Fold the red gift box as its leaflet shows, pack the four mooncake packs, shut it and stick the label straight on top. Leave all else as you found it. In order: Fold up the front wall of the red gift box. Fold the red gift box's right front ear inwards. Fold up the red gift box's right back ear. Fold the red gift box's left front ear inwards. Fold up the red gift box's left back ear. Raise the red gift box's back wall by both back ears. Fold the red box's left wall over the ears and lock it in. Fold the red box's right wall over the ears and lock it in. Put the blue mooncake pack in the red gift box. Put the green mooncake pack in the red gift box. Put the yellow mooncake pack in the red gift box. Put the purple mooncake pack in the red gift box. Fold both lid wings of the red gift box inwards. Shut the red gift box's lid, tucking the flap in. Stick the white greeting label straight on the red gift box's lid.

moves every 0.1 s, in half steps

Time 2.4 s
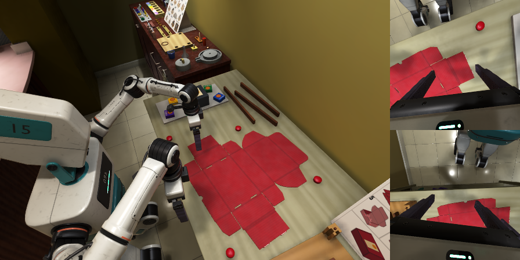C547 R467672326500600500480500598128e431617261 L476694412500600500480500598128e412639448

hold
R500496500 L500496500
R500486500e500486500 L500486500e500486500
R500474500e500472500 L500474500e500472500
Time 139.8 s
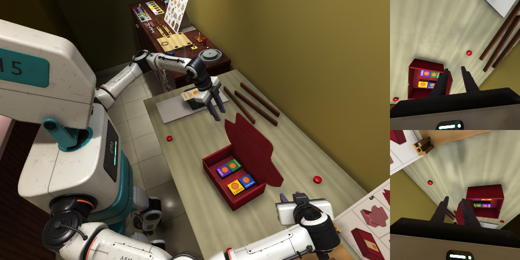C547 R558679330511576564401515499040e478637268 L507672423533594497553484583040e424621468

R478500548499498498497 L523502454499500503497
R472508562e494506489 L534510444
R474514561 L534516448
R480508540503500501500 L519514467
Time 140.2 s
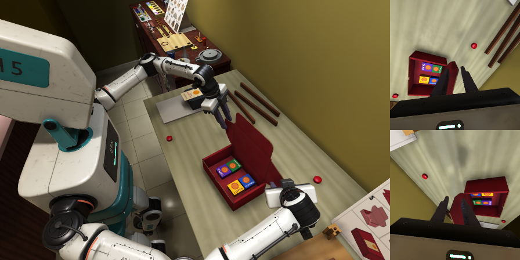C547 R552681342511576564401516498037e477639267 L514675412531595497553485583037e433621460

L505504488501500497497
R495498498500500500497 L496498497
R494498497500500500500 L495498498500500500497
R491500496500502500497 L494500497
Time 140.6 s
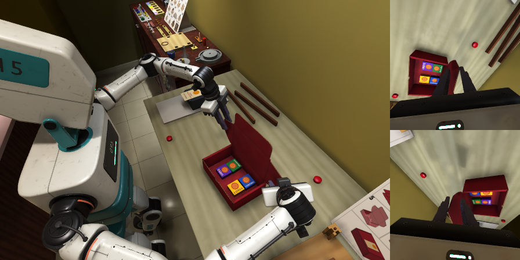C547 R551681342512576564401516499031e477639265 L513675411532595497553485583031e434621460

R490500494 L492500493500500500497
R486500494501502502497 L487500493499498498500
R486502494501504502500 L486500491497496499497
R484502495502504499497 L485500490498494501500
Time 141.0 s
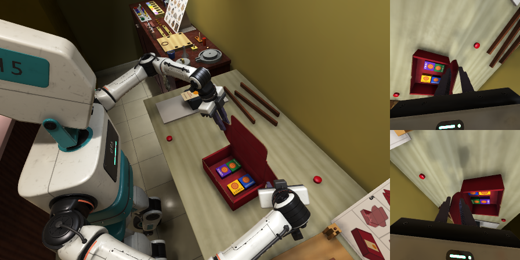C547 R548681341513576564401515501028e475640261 L511675410532595497552485584025e433621461

R484502495502506499500 L487502489500492500497
R482502496501508502497 L486502487499492498500
R480502497501510502500 L486502487497490499497
R480504497501512502497 L487502489497488499500
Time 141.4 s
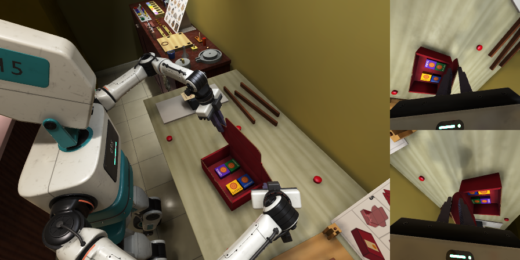C547 R545681340517575564401515508022e472641255 L508675407533594498546486588019e433621461

R480504497503512501500 L486504487497488499497e501492497
R481506499504514503497 L487504484497486499500
R479506500504516503500 L489504483497482499497
R479506502504518503497 L489506483497480499500
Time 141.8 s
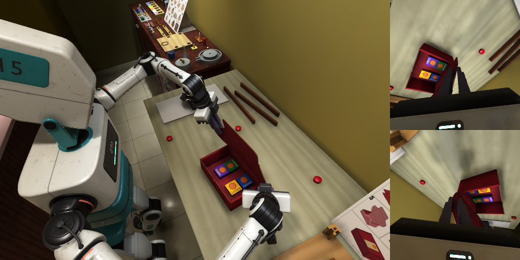C547 R540682339524574563403514521014e468642248 L505676404534594501534487593014e433620460

R479508502504520503500e484492474 L491506482496478497497
R480508504506526499497 L491506482496476493500
R482506505510530497500 L493506483499470489497
R481506508512530496497 L493506483499468489500
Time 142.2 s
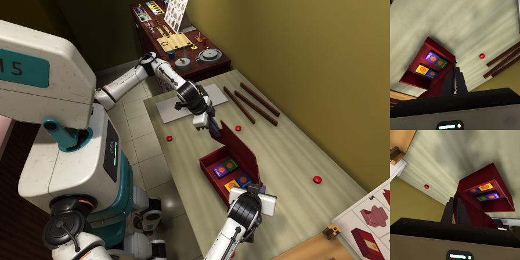C547 R536683340536571560409514538011e464641242 L503677401538592506517487598007e435620458

R483506507510532497500 L496506484497468490497
R487506505511534499497 L497506486495468491500
R488508507511534499500 L498506488495466491500e515494481
R491508500509534500500 L496506488494466489500e513494482
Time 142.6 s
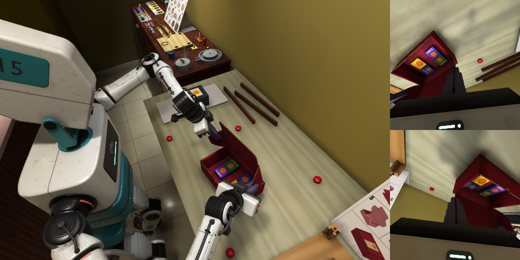C547 R531685342552564556422510562003e461642239 L502678397542589515488489599002e438619454

R492506502509534500500 L496508488493466490500e513498482
R493506504509536500500 L498508488493466490500
R494506506510536502500 L498508488493468490500
R494506506510534502500 L500508487493468490500
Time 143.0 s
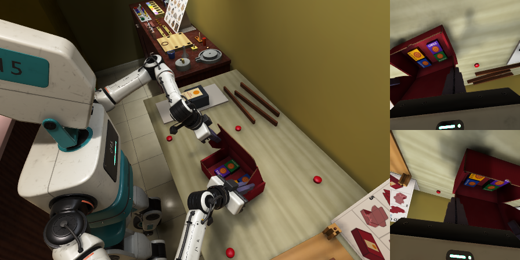C547 R529686344565559547440504580002e462647240 L502679394545587522464495593002e442618449

R494506506509532500500 L500510487492468489500
R494510506512528496500 L497512486494474485500
R495514503513522491500 L492516486500482482500
R494520497513512482500 L486524487507490478500
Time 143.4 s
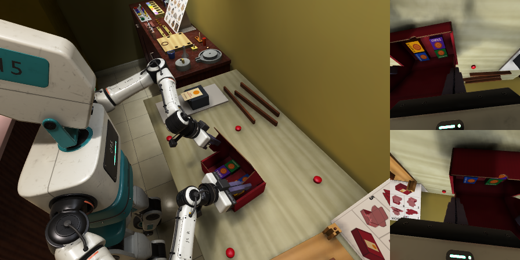C547 R527688346577550540455497589002e463655244 L501681391551580531448501585002e445620443

R494524492512504476500 L483530489511498474500
R494526489510500472500 L481534490514504475500
R495526491509498475500 L483534493513506477500e514512470
R497518495501498486500 L489526497507504487500e508508485
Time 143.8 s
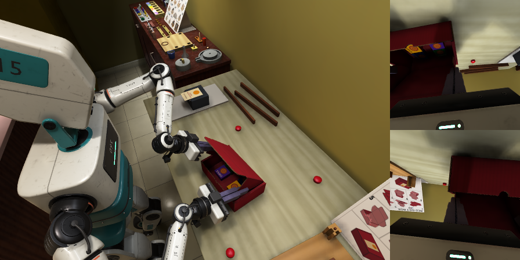C547 R525692344584527546453497588002e454665240 L498685389567563539449501586002e449622436

R502508499496500497500
L498512501
hold
L498512501496502505514
hold
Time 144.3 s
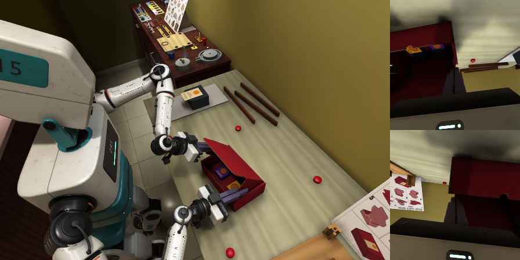C547 R525692344584527546452498588002e453666239 L498685389567563539449501586002e449622435

hold
hold
L495496496
L470472482e500470484
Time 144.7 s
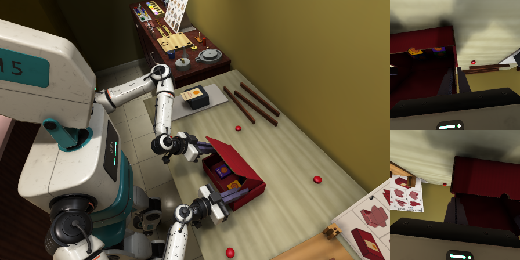C547 R525693344584529546453498588002e454665240 L497687389567564538450502586016e449623436

L448450475501502502500e495426473
L445454500505512509500e477418508
L458472531508524516500e460444553
L471480540509528520500e454466575
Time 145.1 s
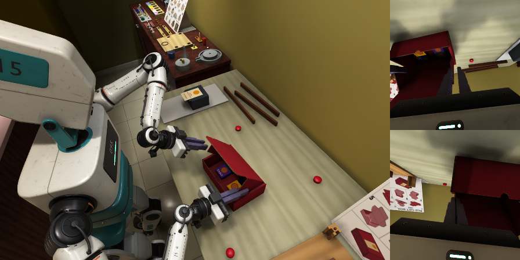C547 R525693344584529545453498588002e454665240 L487678389566567533458496591016e444609438

L482476530509528520500e453474566
L487470518509530520500
L491468514509530520500
L496466509510528519500e467494540
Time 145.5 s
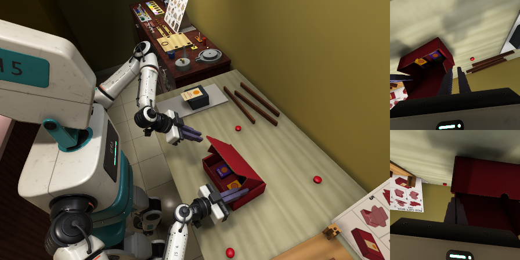C547 R525693344584529545453498588002e454665240 L483672394562575523481486597016e434604452

Re503494501 L500464504510528519500e473498530
L503464501510530519500e476492524
L504462500509530518500
L508460498509530518500
